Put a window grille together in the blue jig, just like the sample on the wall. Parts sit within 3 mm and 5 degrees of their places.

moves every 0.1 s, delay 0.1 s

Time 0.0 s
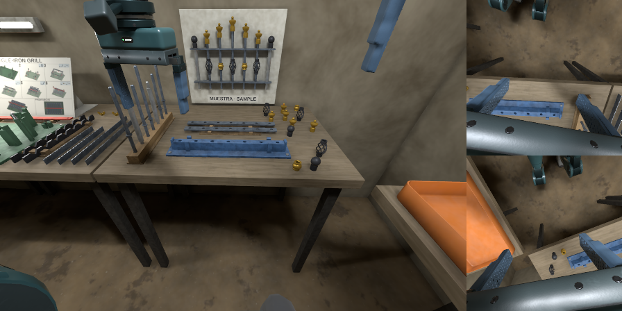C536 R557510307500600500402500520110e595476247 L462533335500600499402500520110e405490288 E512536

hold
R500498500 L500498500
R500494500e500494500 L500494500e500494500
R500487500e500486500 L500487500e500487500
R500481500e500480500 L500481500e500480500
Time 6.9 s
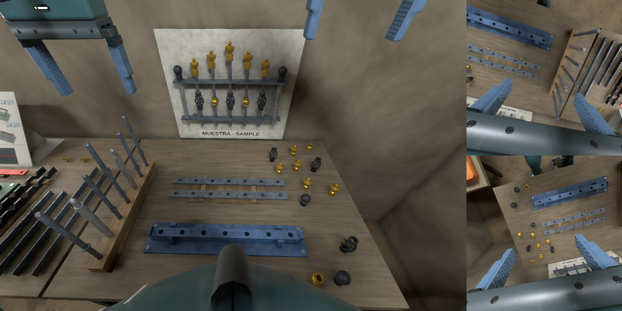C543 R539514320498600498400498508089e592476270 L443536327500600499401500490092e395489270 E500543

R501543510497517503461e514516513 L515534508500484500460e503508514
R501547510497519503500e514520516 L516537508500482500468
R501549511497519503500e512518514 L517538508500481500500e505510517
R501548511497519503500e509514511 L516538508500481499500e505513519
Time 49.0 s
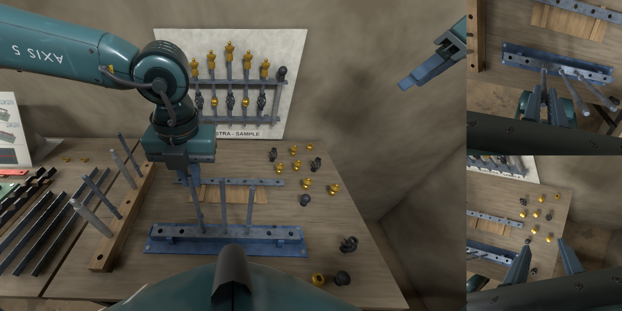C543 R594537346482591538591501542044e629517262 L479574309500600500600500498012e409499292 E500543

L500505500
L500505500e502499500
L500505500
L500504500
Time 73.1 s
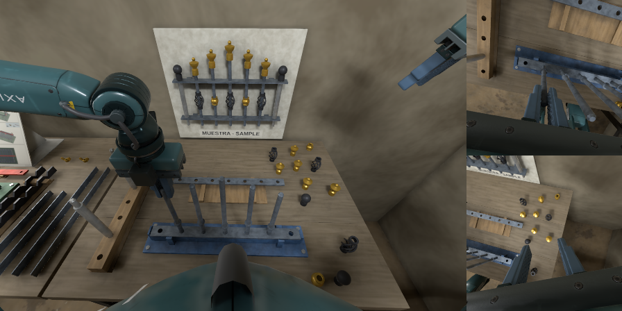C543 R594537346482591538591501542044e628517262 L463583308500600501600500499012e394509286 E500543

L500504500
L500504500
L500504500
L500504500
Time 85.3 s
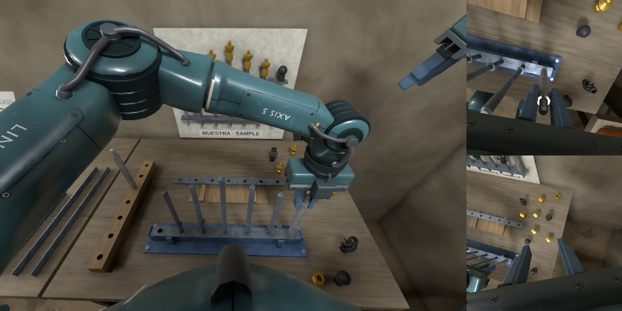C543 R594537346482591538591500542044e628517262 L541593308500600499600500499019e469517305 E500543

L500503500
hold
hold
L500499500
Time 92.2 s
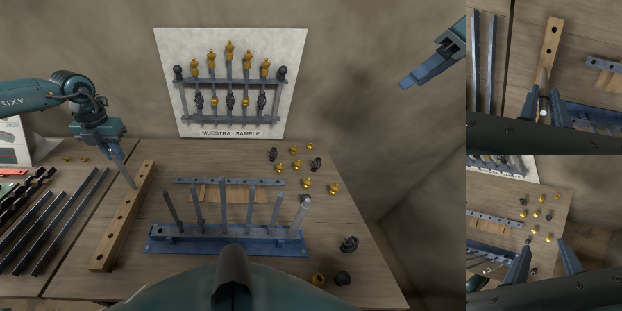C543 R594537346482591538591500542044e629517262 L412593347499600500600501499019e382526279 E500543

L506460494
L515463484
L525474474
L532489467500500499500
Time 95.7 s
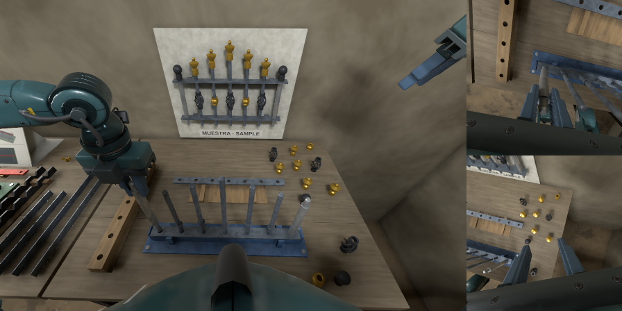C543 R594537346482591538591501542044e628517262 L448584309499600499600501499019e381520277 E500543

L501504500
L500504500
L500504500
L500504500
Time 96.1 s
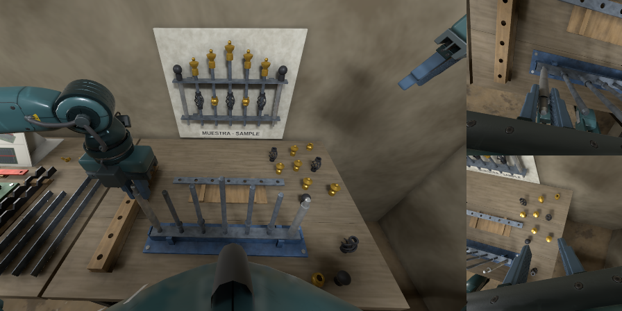C543 R594537346482591538591501542044e628517262 L448586309499600499600501499019e381521277 E500543

L500504500
L500504500
L500504500
L500504500
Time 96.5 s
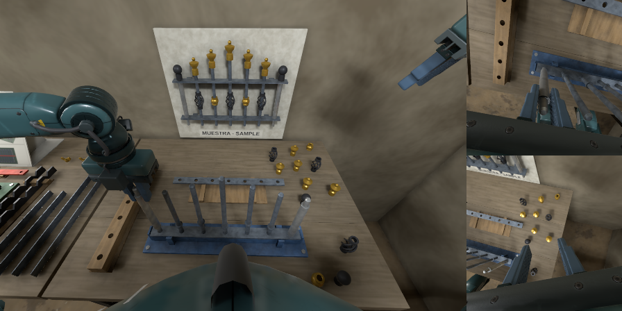C543 R594537346482591538591501542044e628517262 L448588309499600499600501499019e382522278 E500543

L500503500e500498500
L500503500e500498500
L500503500
L500504500
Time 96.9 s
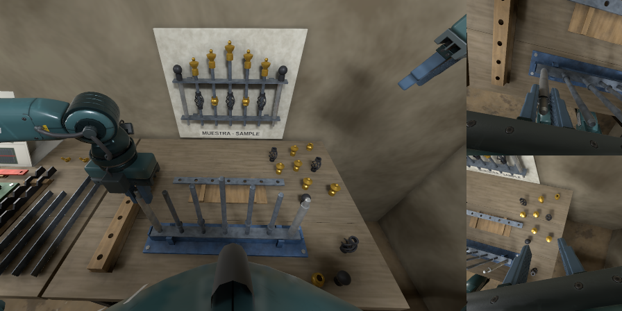C543 R594537346482591538591500542044e628517262 L448590309499600499600501499019e382522278 E500543

L500504500
L500504500
L500503500
L500502500
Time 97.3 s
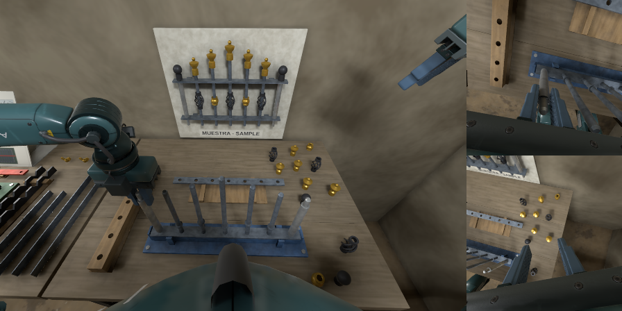C543 R594537346482591538591501542044e628517262 L448593309499600499600501499019e382523278 E500543

L500501500
hold
L500499500
hold
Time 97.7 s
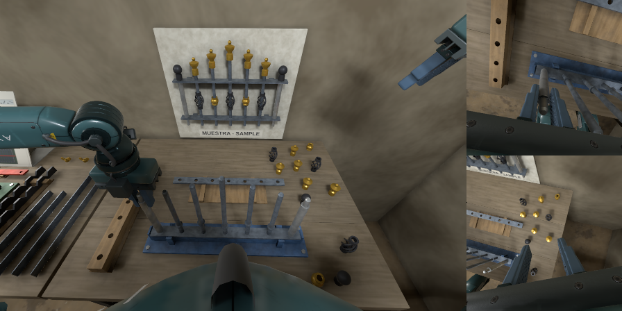C543 R594537346482591538591501542044e628517262 L448594309499600499600501499019e382523278 E500543

hold
R500500500500500500514 L500500500500500500515
hold
hold
hold
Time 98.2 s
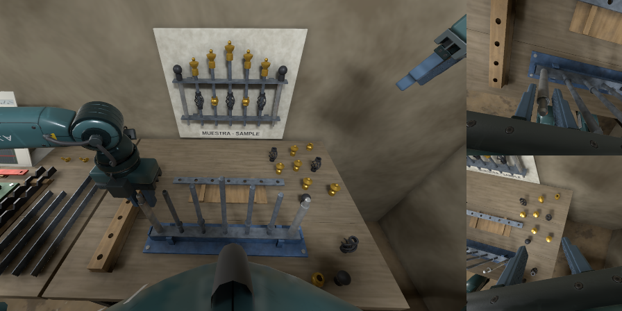C543 R594537346482591538591501542058e628517262 L448594309499600499600501499034e382523279 E500543

hold
hold
R498503501501501500500 L500495499
R493510505501502500500 L500487499
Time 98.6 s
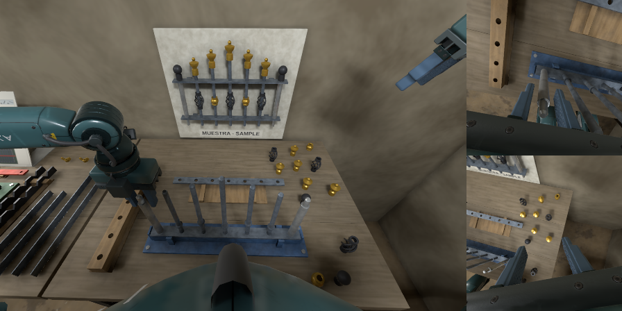C543 R594537346482591538591500542058e629517262 L448593309499600499600501499034e382523278 E500543

R487519509502504500500 L500475500
R482527513504507500500 L500464500
R478533516505509500500 L494458505502502500500
R474538518505510500500 L484458513505505499500e491489481
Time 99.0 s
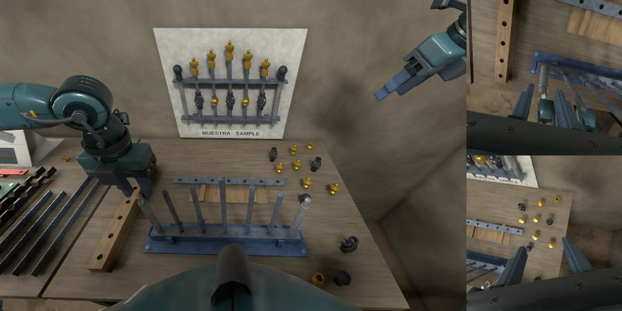C543 R587547351486589544594499533058e628519264 L447579309499600500600501497034e381519276 E500543

R472540520505510501500 L474461522507507498500e487494476
R472540520506510501500 L468465527509509497500
R472540519506510500500 L466467529510510498500
R472541519506510500500e486500525 L466468530511510498500
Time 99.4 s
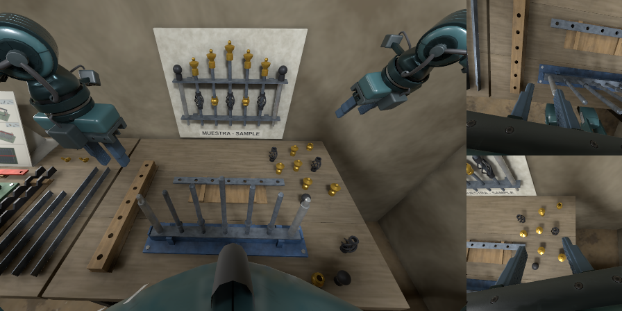C543 R575564360493585552598497518058e625520272 L435564320504599513599498485034e375519266 E500543

R473540519506510500500 L466468530510510498500
R473540519506510500500 L466468530510510498500
R473540519506510501500 L467468529511510498500
R473540520506510501500 L467467529511510498500
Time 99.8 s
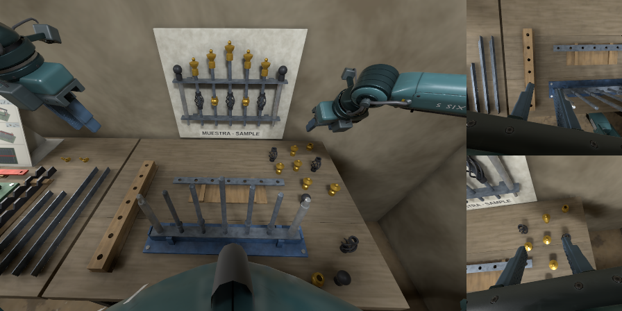C543 R563582368500580560600497504058e616523285 L420550332510596526595498470034e373520260 E500543

R473539520506511501500 L469469527510510498500
R472540519506511500500e467519533 L473473524509509498500
R472540519506510500500e464521531 L479479519507507498500
R473539518506510500500e462524528 L486486513505504499500
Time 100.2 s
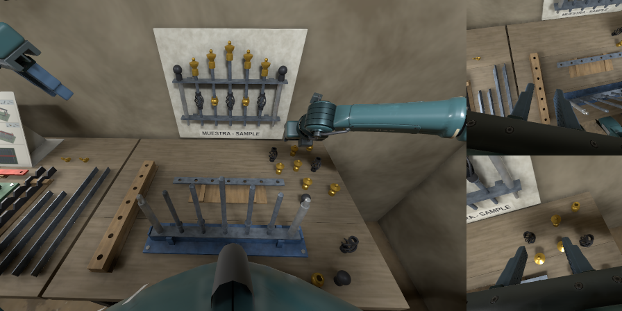C543 R551599376509575565599498488058e602531299 L409539342518591536591499458034e373520260 E500543

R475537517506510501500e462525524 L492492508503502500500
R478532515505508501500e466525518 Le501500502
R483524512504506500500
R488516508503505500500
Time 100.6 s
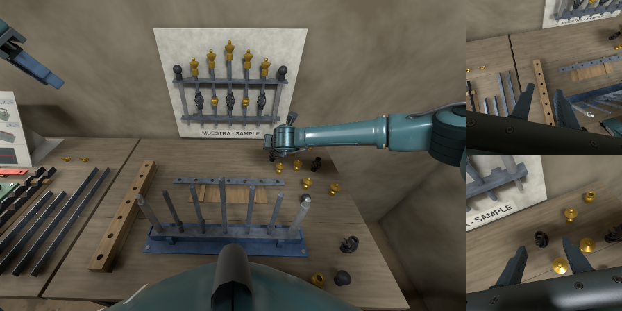C543 R542613382517571568597500476058e588541307 L406537344519590538590500457034e373520260 E500543

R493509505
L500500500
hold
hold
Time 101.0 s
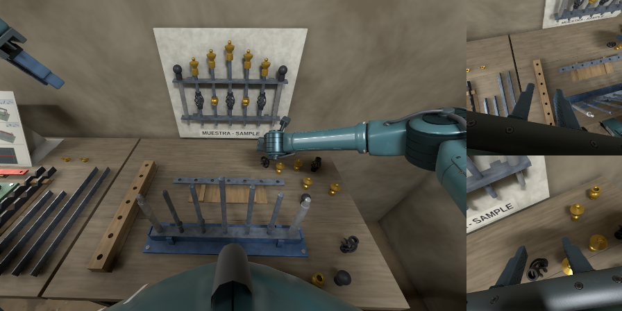C543 R540615384519570569597500474058e585543308 L406537344518590538590500457034e373520260 E500543

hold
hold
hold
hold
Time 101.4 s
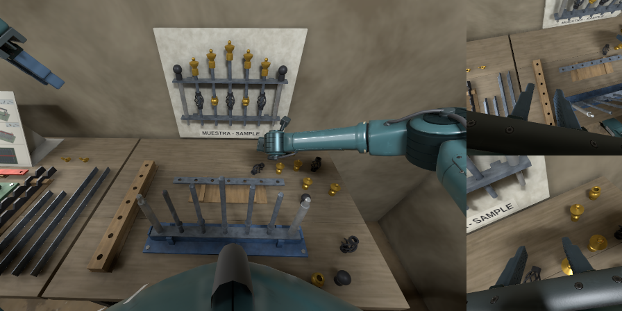C543 R540615384518570569597500474058e585543308 L407537344518591538590500457034e373520260 E500543

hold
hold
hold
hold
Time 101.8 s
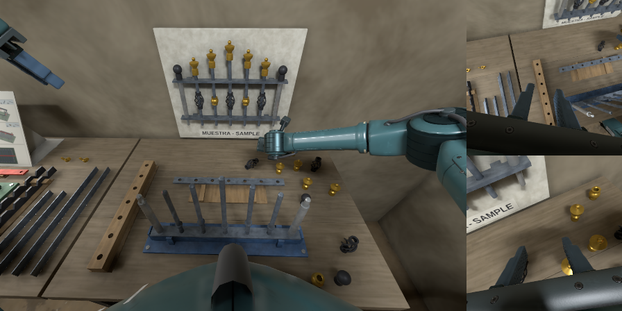C543 R540615384518570569597500474058e585543308 L407537344518591538590500457034e373520260 E500543

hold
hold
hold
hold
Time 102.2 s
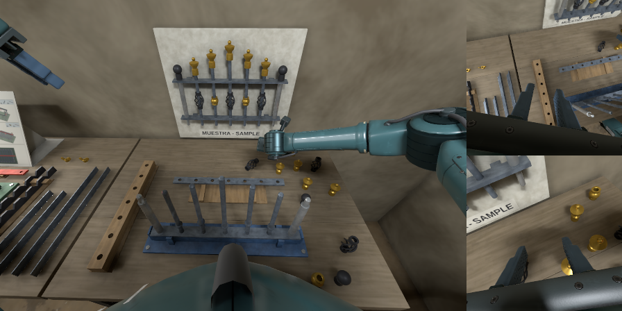C543 R540615384518570569597500474058e585543308 L407537344518591538590500457034e373520260 E500543

hold
R500501498500502500500
R500501496499504500500
R498502494498507501500
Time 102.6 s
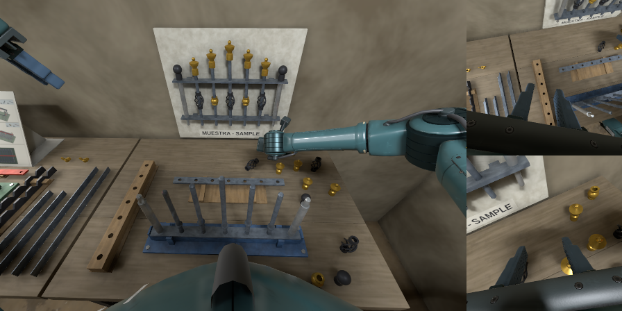C543 R540615383520570568596500471058e584543308 L407537344518591538590500457034e373520260 E500543

R498502492498509502500
R498504488497512502500
R499504485497515502500
R498504484496517502500
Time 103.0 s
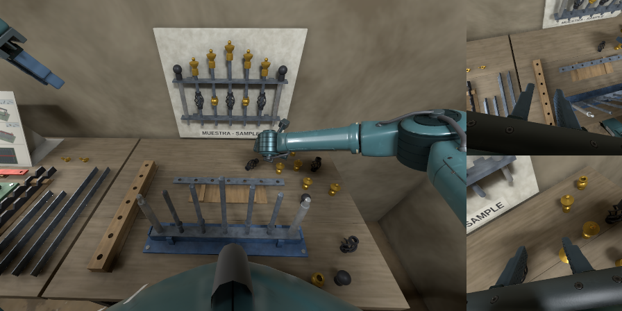C543 R539617378529574561590501456058e581545309 L407537344518591538590500457034e373520260 E500543

R498504485496517502500
R497504486497515502500
R498504487497513501500
R498502490498510501500
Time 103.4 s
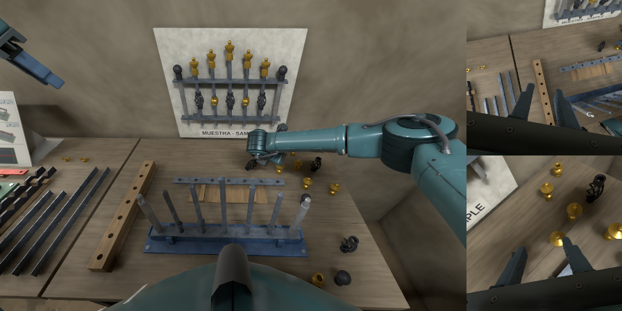C543 R538618372540577549577501437058e576547310 L407537344518591538590500457034e373520260 E500543

R499501494498507501500
R499501496499504501500
R499501497499503500500
hold
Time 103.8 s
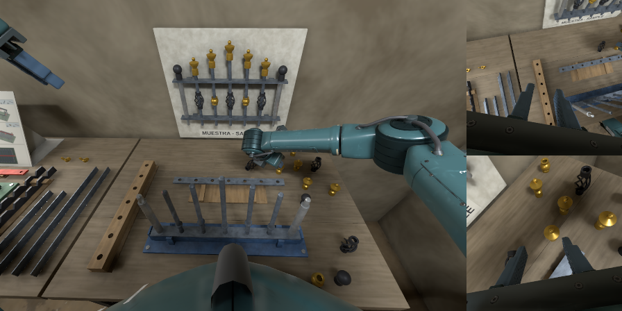C543 R538619370543579545572500431058e574548310 L407537344518591538590500457034e373520260 E500543

hold
R501500500
Re501496500
hold
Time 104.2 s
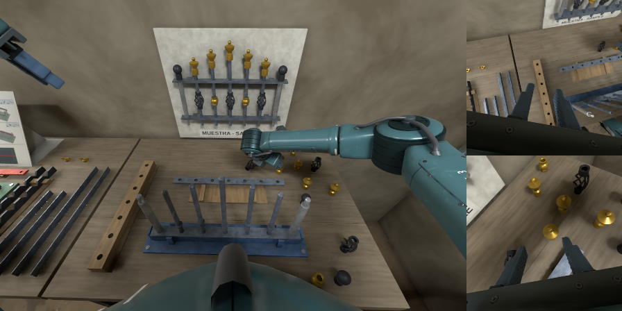C543 R538619370543579544572500430058e574548310 L406537344518591538590500457034e373520260 E500543

hold
hold
B502505500
B506513500
B510521500
